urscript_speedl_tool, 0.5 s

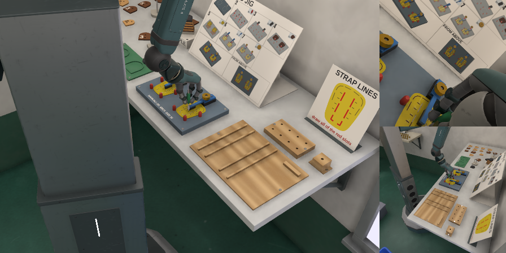R 8 928 1148, 0 100 0, 84 0 54, 2, tips 15 38 124, 24 52 125, 6 56 124. Base. Camera 1823, 1 67 74, 100 -2 0

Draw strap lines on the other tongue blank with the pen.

speedl(in_tool([-0.005, 0.044, 0.000, 0.00, 0.00, 0.01]), a=5)
rq_move(255)
set_thumb([0.000, 0.000, 0.000])
set_index([0.000, 0.000, 0.000])
set_middle([0.000, 0.000, 0.000])
set_base([0.000, 0.000, 0.000])
